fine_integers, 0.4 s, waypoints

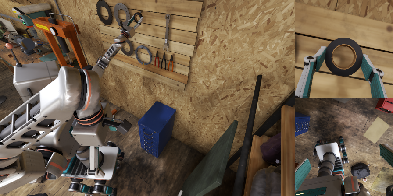R 453 -289 1444, 0 0 -100, 0 -100 0, 144. L 432 769 1569, 46 78 42, 86 -51 0, 75. Camera 609 -486 1879, -7 72 -69, 100 7 -3
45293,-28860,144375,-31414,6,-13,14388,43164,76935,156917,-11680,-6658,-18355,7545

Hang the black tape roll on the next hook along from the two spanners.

45281,-28866,144379,-31419,9,-13,14400,43641,77389,158445,-11698,-6654,-18364,6574
